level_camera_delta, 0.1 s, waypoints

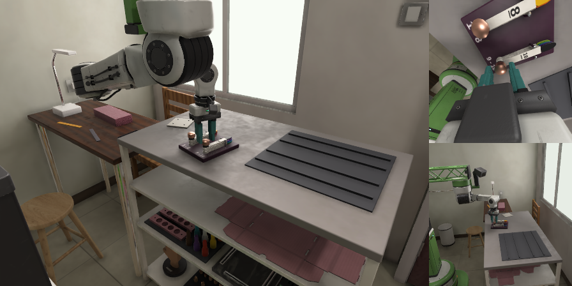R -36 399 864, -1 100 0, 88 0 48, 37. Base. Camera 1321, -1 44 90, 100 1 0

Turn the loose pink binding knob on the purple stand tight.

R500478500500499499523 B500500500
